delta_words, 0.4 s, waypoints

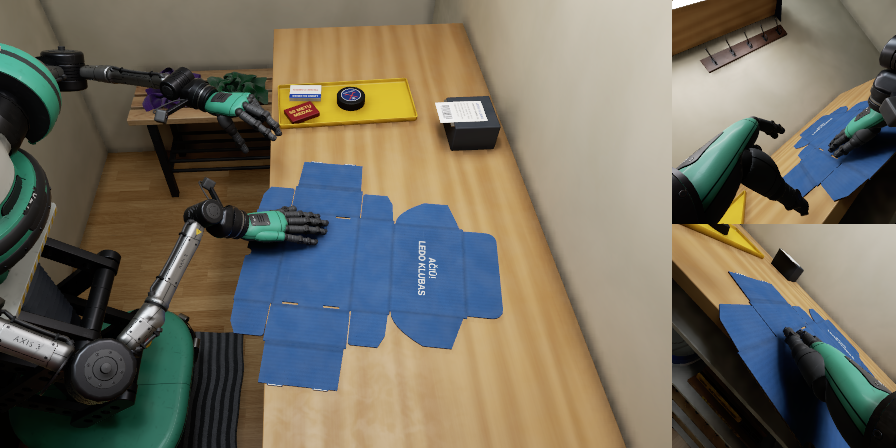R -124 949 714, 19 98 6, 92 -20 33, 32, tips 56 104 74, 27 145 95, 4 157 98, -18 146 96, -39 120 89. L -169 792 876, 61 74 -30, -66 68 33, 96, tips 15 12 123, 24 -105 124, 6 -106 125, -10 -40 66, -22 -39 60. Base. Camera 1775, 0 78 63, 100 0 0

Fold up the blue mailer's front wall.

R left 22 down 4 near 8 ccw 4 tipleft 1 close 16t500500500i501496505m502493508r500495505l499502497 L right 0t500500500i499500500r500500500l500500500 B500500500
